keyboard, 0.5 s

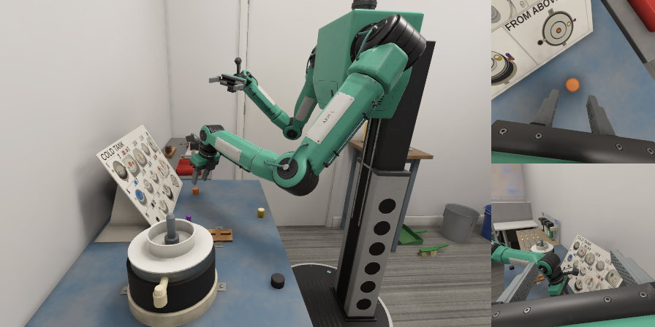R -94 40 1163, -41 8 -91, -90 -21 38, 110. L -168 400 956, -28 93 23, 63 0 77, 43. Base. Camera 471, 1 32 95, 100 -4 0

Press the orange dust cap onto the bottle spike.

L> a2 f6 w2
